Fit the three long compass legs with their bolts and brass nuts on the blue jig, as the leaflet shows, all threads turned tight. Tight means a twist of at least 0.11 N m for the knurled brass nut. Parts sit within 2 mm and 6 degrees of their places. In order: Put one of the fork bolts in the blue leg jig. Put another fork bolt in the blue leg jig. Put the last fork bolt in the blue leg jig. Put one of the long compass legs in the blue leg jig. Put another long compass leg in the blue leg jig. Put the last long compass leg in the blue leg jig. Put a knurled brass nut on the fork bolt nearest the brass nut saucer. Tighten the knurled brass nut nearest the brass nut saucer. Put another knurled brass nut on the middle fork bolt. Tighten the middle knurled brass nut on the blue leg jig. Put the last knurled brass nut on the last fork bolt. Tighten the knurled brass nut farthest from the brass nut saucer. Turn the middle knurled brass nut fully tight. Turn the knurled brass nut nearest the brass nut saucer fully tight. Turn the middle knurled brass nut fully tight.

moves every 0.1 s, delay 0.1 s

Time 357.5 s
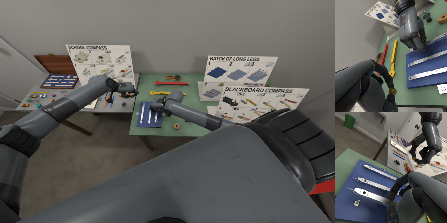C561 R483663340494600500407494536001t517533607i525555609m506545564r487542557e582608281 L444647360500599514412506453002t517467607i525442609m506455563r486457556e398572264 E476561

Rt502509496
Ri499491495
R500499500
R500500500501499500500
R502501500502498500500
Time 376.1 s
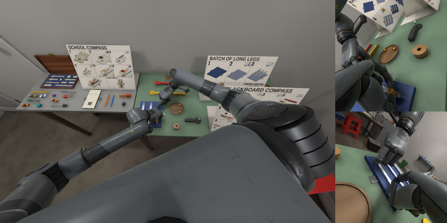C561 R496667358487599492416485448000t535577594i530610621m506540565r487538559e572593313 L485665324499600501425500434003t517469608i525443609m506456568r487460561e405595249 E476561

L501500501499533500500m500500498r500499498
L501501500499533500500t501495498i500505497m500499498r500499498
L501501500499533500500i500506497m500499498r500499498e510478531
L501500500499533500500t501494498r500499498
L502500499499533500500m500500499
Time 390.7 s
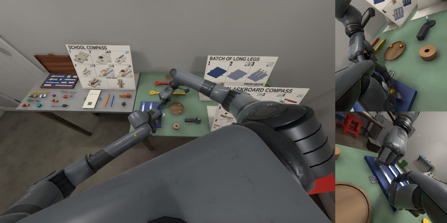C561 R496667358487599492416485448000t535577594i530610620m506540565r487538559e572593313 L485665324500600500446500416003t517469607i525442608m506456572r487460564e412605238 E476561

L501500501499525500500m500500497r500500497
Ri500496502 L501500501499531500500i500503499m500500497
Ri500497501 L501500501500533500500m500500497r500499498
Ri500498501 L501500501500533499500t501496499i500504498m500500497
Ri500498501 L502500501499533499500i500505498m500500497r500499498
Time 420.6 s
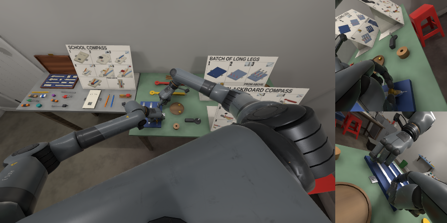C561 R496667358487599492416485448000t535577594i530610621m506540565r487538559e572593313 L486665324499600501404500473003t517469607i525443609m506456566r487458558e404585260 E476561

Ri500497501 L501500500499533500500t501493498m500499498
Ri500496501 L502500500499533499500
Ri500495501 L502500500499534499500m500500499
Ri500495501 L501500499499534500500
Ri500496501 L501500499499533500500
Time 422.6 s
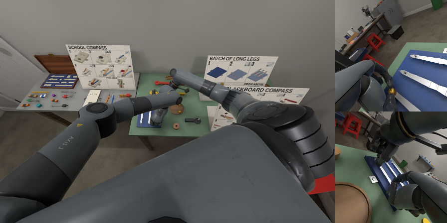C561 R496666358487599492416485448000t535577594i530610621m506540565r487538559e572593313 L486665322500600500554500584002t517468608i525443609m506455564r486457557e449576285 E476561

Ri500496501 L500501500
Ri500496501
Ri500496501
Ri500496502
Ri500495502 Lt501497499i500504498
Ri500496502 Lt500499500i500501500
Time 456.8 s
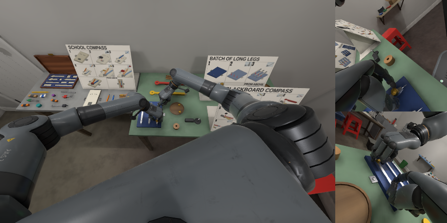C561 R496667358487599492416485448000t535577594i530610620m506540565r487538559e572593313 L485663324499600499400499504010t517472624i525435625m506456574r487459566e407573272 E476561

Ri501496502 L500500500500465499500e484513476
Ri501496502 L501500499501465499500
Ri501495502 L499500499501468500500
Ri501495502 L498500500501473500500
Ri501495501 L498501501501482500500
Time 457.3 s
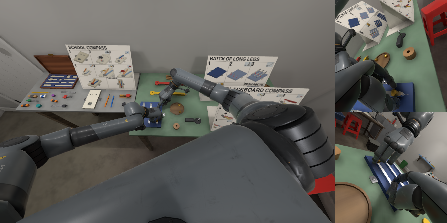C561 R496667358487599492416485448000t535577594i530610621m506540565r487538559e572593313 L485663324500600499417499444010t517472624i525435625m506456575r487459567e400583258 E476561

Ri501496501 L499501501501492500500
Ri501496501
Ri501496501
Ri501496502
Ri501496502 Lt500495500i500506500
Ri501496502
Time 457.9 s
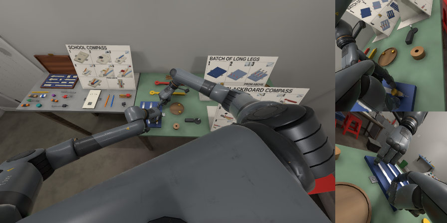C561 R496667358487599492416485448000t535577594i530610620m506540565r487538559e572593313 L485663324501600500427500431010t517472624i525435625m506456575r487459567e401589252 E476561

Ri501496501 Li499507499
Ri501496501 Lt500496500i500502499
Ri501496501 Lt500495499i499508498
Ri501495502 Lt501484495i498518493m500500497r500500498
Ri501495502 Lt503474489i498528486r500500497
Ri501495502 Lt504472487i497530484m500500497
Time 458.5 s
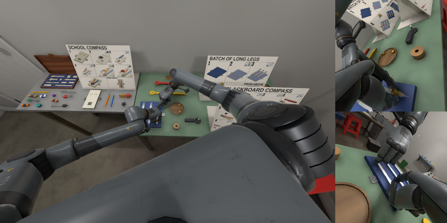C561 R496667358487599492416485448000t535577594i530610620m506540565r487538559e572593313 L485663324500600500427500431000t515464623i524442625m506456573r487459565e401589252 E476561

Ri501495502 L500500499500503500500t506473488i497530484m500500497r500500497
Ri501495502 L500500499500508500500t508475489m500500497r500500497
Ri501495502 L500502496499514501500t507486494m500500497r500500497
Ri500494502 L498502495499519501500i498524486m500500497r500500497
Ri500493502 L498502495499522500500m500500497r500500497
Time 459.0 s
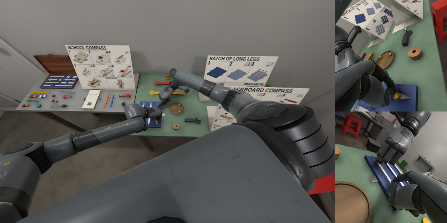C562 R495667358487599492416484448000t535577594i530612620m506540565r487538559e572593312 L485663325500600501418501443000t515447616i524449623m506456569r487459561e400585255 E476561

R500502499i500493502 L496502497499523500500t502515507i500494502m500501506r500500506
Ri500492503 L495502499499523501500t502512508i501490504m500501507
R503504500i500492503 L497503500499523501500
Ri500492503 L498503500499523501500t503509505
Ri500492503 L499503500499523501500t503502501i499509497m500500499r500500499
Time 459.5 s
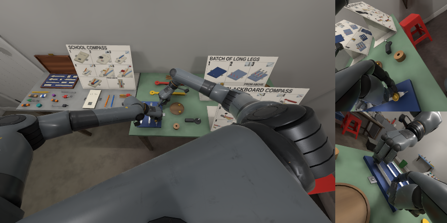C561 R495666358487599492416484449000t535577594i530611620m506540565r487538559e572593313 L486663324500600501401500485000t514447619i524446624m506456574r487459566e404568272 E476561

Ri500491503 L499503500499524500500t505492495i498521490m500500497r500500497
Ri500491503 L499502499499524500500t506484491i498527484
Ri500491503 L498501499499521500500i498525485m500500497r500500497
Ri500490504 L498501500500517500500m500500497r500500497
Ri500489504 L498501501500511500500m500500497r500500497
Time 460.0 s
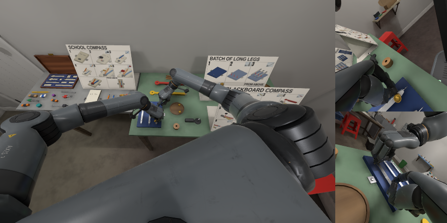C561 R495666358487599492415484449000t535577594i530613620m506540565r487538559e572593313 L486663324501600500403501524000t513446618i524453622m506454571r487459562e411572275 E476561

Ri500488504 Lt507486492m500500497r500500497
Ri500488504 Lm500500497r500500497
R504504500i500488504 Lm500500497
Ri500487504 Lt506487494i498519489m500500497r500499498
Ri500487504 Lt505494497i499512494m500500497r500499497
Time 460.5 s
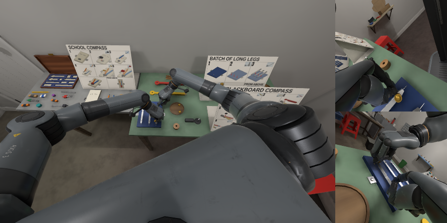C561 R495666358487599492415484449000t535577594i530612620m506540565r487538559e572593313 L487663324501600500404501528000t513446618i524453622m506453569r487459558e412573276 E476561

R500500500500500500500i500487504 L500500500500500500500t504501500i500505498m500500497
Ri500487504 Lt502509503i500498502m500500497r500499498
Ri500489503 Lt502510503i500496502r500498500
Ri500492502 Li500497502m500502499r500500502
Ri500493502 Lm500503501r500501504
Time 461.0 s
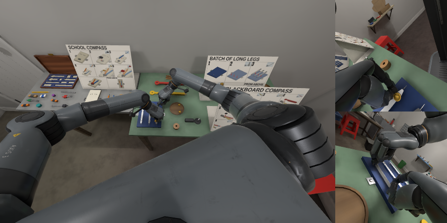C561 R494666358486599491415483450000t535577594i529606622m506540565r487538559e572593313 L487663324501600500404501528000t513452619i524449624m506453565r486457556e412573276 E476561

Ri500494502 Lt503502501i500503499m500503502r500501504
Ri501495502 Lt504491496i499514492m500502502
Ri501496501 L500501501t506481491i498524485
Ri501495501 L501501501t506480491i498524485m500499498r500500498
Ri501496501 L501500501m500500498r500499498
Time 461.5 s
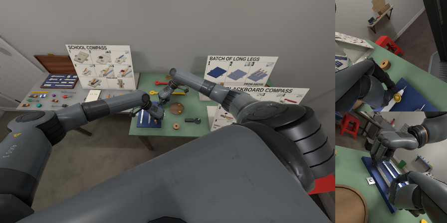C561 R494666358486599492415484450000t535577594i529605622m506540565r487538559e572593313 L487663324501600500404501528000t513447617i523458620m506455567r487458559e412573276 E476561

Ri501498500 L502499500i499514491m500500497r500499498
Ri501499500 L504499500m500500498r500499498
Ri501500500 L504499500t507485493
Ri501501500 L503499500i499512492
Ri501502500 L503499500t506487493i499511493m500500498
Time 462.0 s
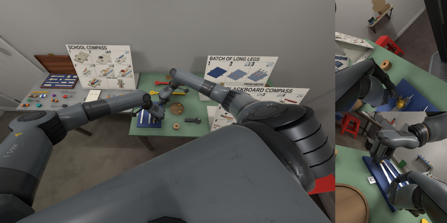C561 R495666358486599492415484449000t535577594i529606622m506540565r487538559e572593313 L488663324501600500404501528000t512447618i523460618m506454566r486457556e413573276 E476561

R500501500i501501500 L503499500t505493497i500504498m500500497r500499498
Ri501501500 L503498500t504500501i500498502m500500497
Ri501501500 L503497500t503507503i501492504m500500497r500499498
Ri501502500 L502495500t502509503i501491504m500502499r500500501
Ri501501499 L502493500m500502502r500501503
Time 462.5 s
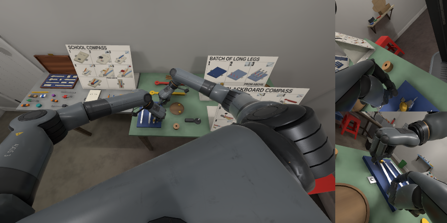C561 R495666358486599492415484449000t535577594i529610621m506540565r487538559e572593313 L490661324501600500404501528000t512450619i523455621m506453563r486456555e413572276 E476561

Ri501501499 L501492500t502507502m500502504r500502504
Ri501500499 L501492499t501506502i500494503m500501504r500502504
Ri501500500 L500493499m500501503
R500500500i501500500 Lt501506502i501493503m500501502r500500502
Ri501500500 Li501493503m500500502r500500501
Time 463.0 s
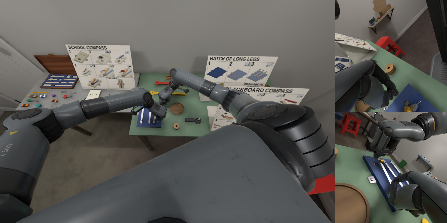C561 R495666358486599492415484449000t535577594i530610620m506540565r487538559e572593313 L490658323501600500404501528000t512451619i523455622m506456567r487459560e412570277 E476561

Ri501500500 Lt501506502r500500501
Ri501500501 Lt500506502
Ri501499501 L498500501500499500500
Ri501499501 L492499501500496500500t500506502i501493503
Ri501499500 L486498502500493500500t500506501
Ri501499500 L482497502500491500500
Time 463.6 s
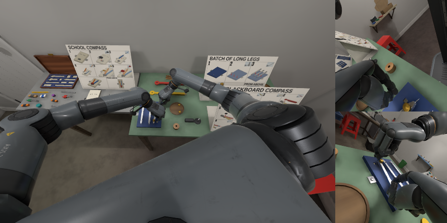C561 R495666358486599492415484449000t535577594i530611621m506540565r487538559e572593313 L488657324501600500403501524000t511455620i524449625m506456568r487459561e410570276 E476561

Ri501499500 L481497502500491501500t502494498i499508497e485491493
Ri501499500 L485498501500493501500t504482493i498520489e488492494
Ri501499500 L490499501500495500500t505475489i498525484m500500498r500500498e492497495
Ri501499500 Lt504484493i499515491m500500497e496499497
Ri501499500 Lt503496499i500499501m500500497r500499497
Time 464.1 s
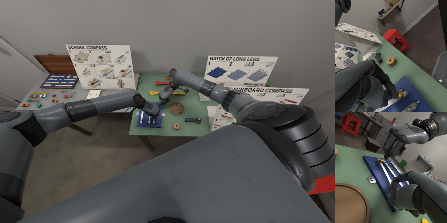C561 R495666358486599492415484449000t535577594i530610620m506540565r487538559e572593313 L480656325500600500401500511000t511447617i523464617m506454568r487459559e404567272 E476561

Ri501499501 Lt502505503i501489506m500500497r500499497
Ri501499501 Lt501510504i501485506m500500497
Ri501499501 Li501487505
Ri501499500 Lt500514504i502478507m500500501
Ri501499500 Lt499528506i503466506m500501504r500501502
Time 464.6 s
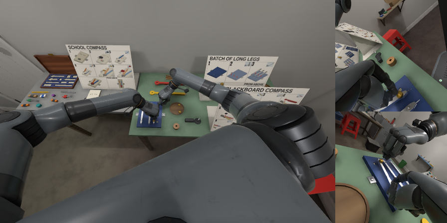C561 R495666358486599492415484449000t535577594i530610621m506540565r487538559e572593313 L480656325500600500401500511000t511457620i524446625m506454565r486458557e404567272 E476561

Ri501499500 Lt501546503i504454500m500500506r500501505
Ri501499500 Lt501544500i504464497m500500506r500500507
Ri501499500 Lt503531497i502475495m500500505r500500507
Ri501499501 Lt503514498m500501504r500501505
Ri501499501 Lt503509498
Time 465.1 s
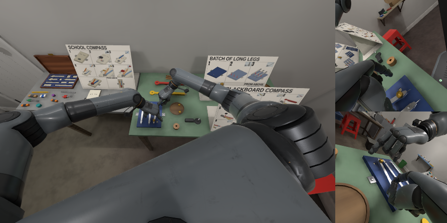C561 R495666358486599492415484449000t535577594i530610620m506540565r487538559e572593313 L480656325500600500401500511064t513507623i529397624m506455573r487459565e404567272 E476561

Ri501499501 Lt502505499m500501502
Ri501499500
Ri501499500 Lt501501500
Ri501499500 Lt501496501i499509501
Ri501499500 L500500500500499500500t501490502i499514502
Ri501499500 L500500500500498500500t501486502i499515499
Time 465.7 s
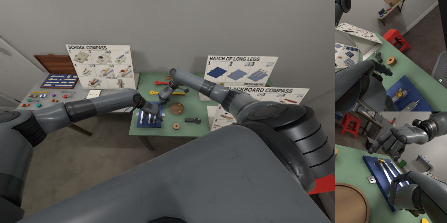C561 R495666358486599492415484449000t535577594i530610621m506540565r487538559e572593313 L481656325500600500401500511067t516512622i528400625m506456575r487460566e404567272 E476561

Ri501499500 L499500500500497500500t501488501i499512493
Ri501499501 L499500500500496500500i499511487
Ri501499501 L500500500500495500500i499511486
Ri501499501 L501500500500494500500t499498496i499510491
Ri501499500 L500500500500493500500t500493491i499510496
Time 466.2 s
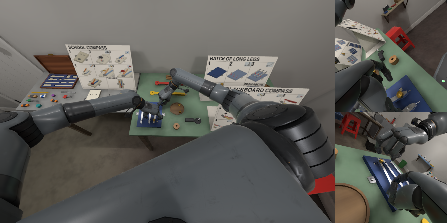C561 R495666358486599492415484449000t535577594i529610621m506540565r487538559e572593313 L480657325500600500400500503040t517497623i527424610m506456575r487460566e402567271 E476561

Ri501499500 L500501500500492500500t500488484i499510499
Ri501499500 L500501500500491500500t500490487i499505500
Ri501499500 L500502499500490500500t500491492i500504500
Ri501499500 L500502499500490500500t500490498e496494499
Ri501499500 L500503500501489500500t500490499i500501500
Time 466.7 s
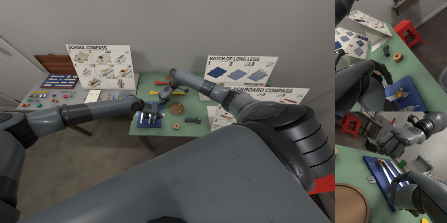C561 R495666358486599492415484449000t535577594i530610620m506540565r487538559e572593313 L480657325500600500401500487021t517482608i526433609m506456575r487460566e401565270 E476561

Ri501499501 L500503500501489500500t501497499i500504499m500500499
Ri501499501 L500503500500490500500t500502500i500501500m500500499
Ri501499501 L500504500500490500500t500499500m500500499
Ri501499500 L500504500500491500500t500497500m500500501
Ri501499500 L500504499500492500500m500500501
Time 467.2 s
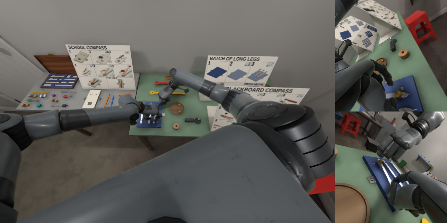C561 R495666358486599492415484449000t535577594i529610621m506540565r487538559e572593313 L480659325500600500406500467013t518475608i526435609m506456574r487460566e399566268 E476561

Ri501499500 L500503500501493500500t500494498i499506498m500500499r500500499
Ri501500500 L499503500501493500500t500499500i500499500m500500499r500500501
Ri501500500 L499503500500494500500i500498501m500500501e498506494
Ri501500501 L500502500500496500500m500500501r500500501
Ri501499501 L501501500500498500500
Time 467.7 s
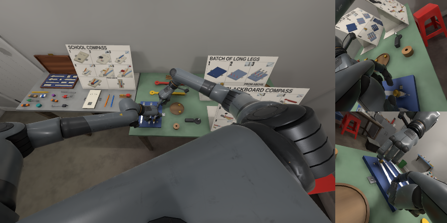C561 R495666358487599492415484449000t535577594i530610620m506540565r487538559e572593313 L480661325500600500410500457010t518472607i526435609m506456575r487460567e398570265 E476561

Ri501499500 L500501500500499500500
Ri501501500 L500500500
Ri501500500
Ri501499500
Ri501501499
Ri501499500
Ri501498500 L500501500
Ri501498501 L500504499
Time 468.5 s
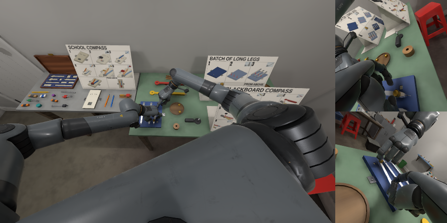C561 R495666358487599492415484449000t535577594i530611620m506540565r487538559e572593313 L480661325500600500410500455011t518473607i526435609m506456575r487460567e398571264 E476561

Ri501498501 L501506498
Ri501498501 L501507499
Ri501498500 L500506500
Ri501499500 L499505500
Ri501499500 L500503500
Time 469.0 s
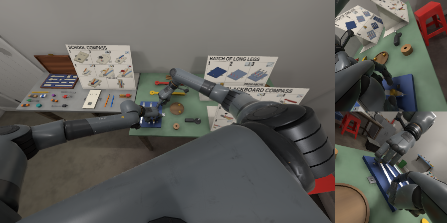C561 R495666358486599492415484449000t535577594i529609620m506540565r487538559e572593313 L481664324500600500410500455011t518473607i526435609m506456575r487460567e399573264 E476561

Ri501499501 L500502500
Ri501499501
Ri501499501
Ri501499500
Ri501499500
Ri501499500
Ri501500500 Lt500496500i500505500
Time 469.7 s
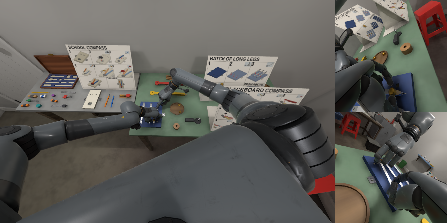C561 R495666358486599492415484449000t535577594i529610621m506540565r487538559e572593313 L480665324500600500410500455011t518473607i526435609m506456575r487460567e399573264 E476561

Ri501500500 Lt500495500
Ri501500500 Li500506499
Ri501499500 Li500506499
Ri501499500 Lt500503500
Ri501500501 Lt500502499i500501499
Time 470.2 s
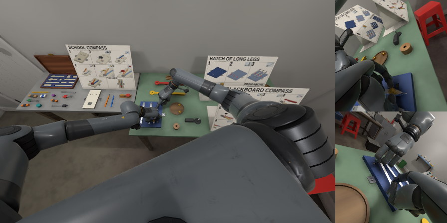C561 R495666358486599492415484449000t535577594i530610620m506540565r487538559e572593313 L480665324500600500410500455004t518469608i525441609m506456575r487460567e399573264 E476561

Ri501499501 Lt500498498i500502498m500500498r500500498
Ri501499501 Lt501495498m500500497r500500497
Ri501500500 Lt500498499m500500497r500500497
Ri501500500 L501500500500499500500t501497500i500503499m500500497r500500497
Ri501500500 L501500500500498500500t500497500m500500497r500500497
Ri501500500 L502500499500497500500i500504499m500500497r500500497
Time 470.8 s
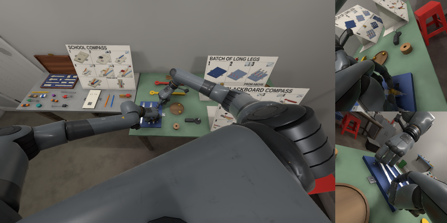C561 R495666358486599492415484449000t535577594i530610621m506540565r487538559e572593313 L481665324500600500411500455003t517469607i525443608m506456572r487459563e399573264 E476561

Ri501500499 L503500499500496500500i500503499m500500497r500500497
Ri501501499 L503500499500496500500m500500497
Ri501500500 L504501499500495500500r500499498
Ri501499500 L504501499500494500500
Ri501499501 L504501499500494500500t501497499r500499500
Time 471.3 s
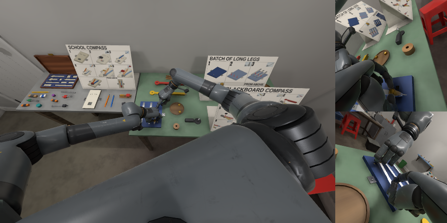C561 R495666358487599492415484449000t535577594i530611620m506540565r487538559e572593313 L482665324500600500414500449003t517469607i525443608m506456567r487459559e399577261 E476561

Ri501499500 L505501499500494500500i500504499m500500499r500499500
Ri501499500 L504501500500494500500t502496498i500504498m500499498r500499499
Ri501499500 L504501500500495500500t502495499i500505498r500499498
Ri501499501 L503501500501496500500t502494498m500499498
Ri501499501 L502501499501497500500t502493498i500506497
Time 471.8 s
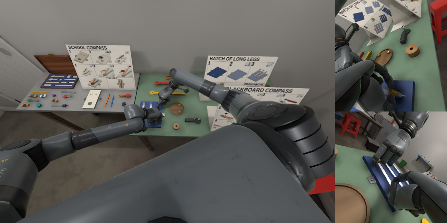C561 R495666358486599492415484449000t535577594i530610620m506540565r487538559e572593313 L484665324500600500420500440004t517469607i525443608m506455565r486457558e400583257 E476561

Ri501499501 L501501499500497500500
Ri501499500 L501501500
Ri501499500 L501501500r500500499
Ri501500500
Ri501500500
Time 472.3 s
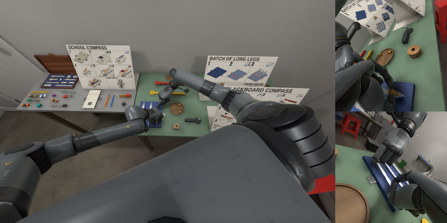C561 R495666358486599492415484449000t535577594i529610621m506540565r487538559e572593313 L485665324500600500423500437004t516469607i525443609m506455564r486457557e401585256 E476561

Ri501499500
Ri501499500
Ri501499500
Ri501500500 L501501500
Ri501499501 L502501500500499500500
Ri501499501
Ri501499501 L501501500500498500500
Ri501500500 L501502500500497500500
Ri501500500
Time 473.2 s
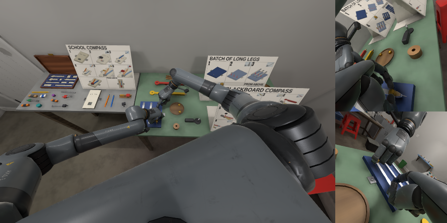C561 R495666358486599492415484449000t535577594i529610621m506540565r487538559e572593313 L486665324500600500424500435004t516469607i525443609m506455564r486457556e401587255 E476561

Ri501500500 L500502500
Ri501500500
Ri501500500
Ri501500500
Ri501499500
Ri501499500
Ri501500500 Lt502496499i500504498
Ri501500500 Lt500499500i500501500
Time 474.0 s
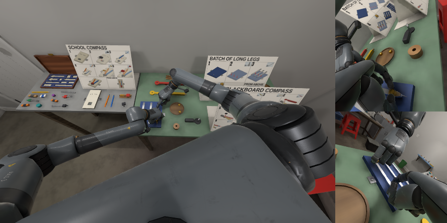C561 R495666358487599492415484449000t535577594i530610621m506540565r487538559e572593313 L486665324500600500425500434005t516470607i525442609m506455564r486457556e401587254 E476561

Ri501500500 Lt500501500i500499500
Ri501499500 Lt500502500i500498500
Ri501500500 Lt500502500i500497500
Ri501500500 Lt500503500i500497500
Ri501500500 Lt501506500i501493500m500501503r500501503
Ri501499500 Lt501504500m500500506r500501505
Ri501499500 Lt501500500m500500506r500501505
Ri501499500 Li500498500m500500506r500501506
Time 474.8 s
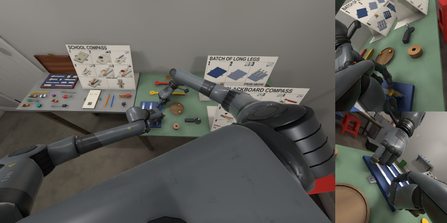C561 R495666358487599492415484449000t535577594i530610620m506540565r487538559e572593313 L486665324500600500425500434014t517475607i526435609m506455569r487458561e402588254 E476561

R500498500i501499500 L500498500m500501505r500501505
R500493500i501499501 L500493500m500501504r500501504
R499489500i501501500 L500488500
R496486502 L501486500r500500501
R492486505 L501484501501499500500r500500501
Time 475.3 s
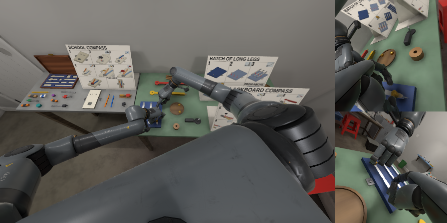C561 R494662358487599492415484449000t535577594i530610621m506540565r487538559e573592313 L486661324500600500425500434012t517474607i526434609m506456574r487460566e400586255 E476561

R485488509500499500500 L503479502502498499500
R480490511500498500500 L510480505503495498500
R479491512500498500500 L524491511506489496500
R480492512 L539501515508483495500
R484493510500499500500 L548504516505479497500e552543495
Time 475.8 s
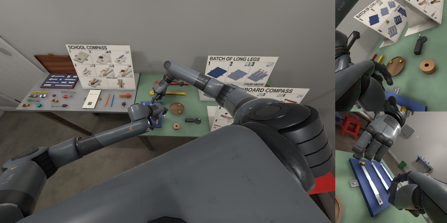C561 R486657364487599492416484447000t535577594i530610620m506540565r487538559e566590317 L494654328504600507434508426012t517474607i526434609m506456575r487460567e403590253 E476561

R488495507 L550502518499477499500e559531508
R494497503 L548500520492478501500
L543503521487480503500
L537508524487485505500
L528514521489490506500e549483531
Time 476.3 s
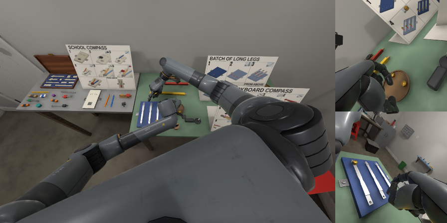C561 R481655366487599491417484447000t535577594i530610620m506540565r487538559e559589320 L519657339500600494469495405012t517474607i526434609m506456575r487460567e440602262 E476561

R500500500 L515516514494495504500e527481525
L505513507498498502500e510488514
L500507502e502495505
hold
hold
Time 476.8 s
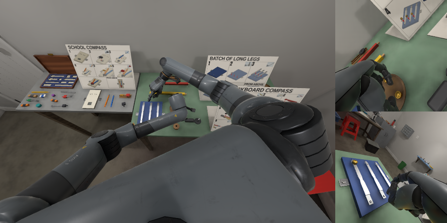C561 R481655366487599491417484447000t535577594i530610620m506540565r487538559e560589320 L523662343496599488474487404012t517474607i526434609m506456575r487460567e448596269 E476561

hold
L500507499e498498502
L500513498e498495505
L500513498e499495505
L500512499e501496503
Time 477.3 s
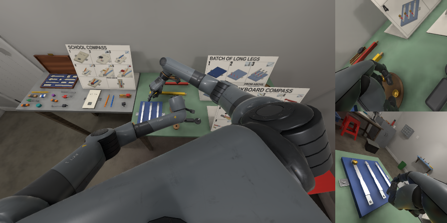C561 R481655366487599491417484447000t535577594i530610620m506540565r487538559e560589320 L523666342496599488474488404012t517474607i526434609m506456575r487460567e447595271 E476561

L500509500e501496503
L500506500e500496503
L500503499e499498502
hold
hold
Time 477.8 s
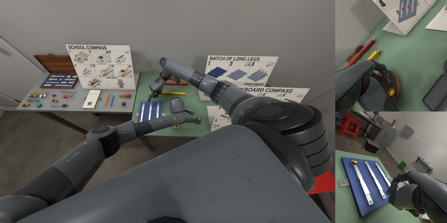C561 R481655366487599491417484447000t535577594i530610620m506540565r487538559e559589320 L523669342496599488473488404012t517474607i526434609m506456575r487460567e447593272 E476561

L500501500
hold
hold
Lt500497500i500502500
Lt500495500i499504500
Le498496503
